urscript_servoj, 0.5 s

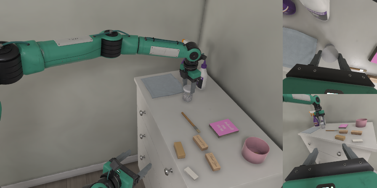R joints 62 0 -96 78 -163 3 -133, 529 333 1031, 17 96 -22, 98 -17 0, 84. L joints 73 68 -82 35 91 -77 23, 538 847 1029, 4 6 -100, 83 -56 0, 55. Torso joints 785. Camera 784 -104 1715, -38 70 -61, 88 48 0
servoj([1.0811, -0.0087, -1.6697, 1.3528, -2.8486, 0.0450, -2.3223]) # right
rq_move(60) # right
servoj([1.2818, 1.1882, -1.4321, 0.6159, 1.5871, -1.3383, 0.3945]) # left
rq_move(128) # left
set_torso([0.785])

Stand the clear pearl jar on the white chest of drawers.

servoj([1.2829, 1.1852, -1.4320, 0.6105, 1.5871, -1.3406, 0.3920]) # left
rq_move(75) # left
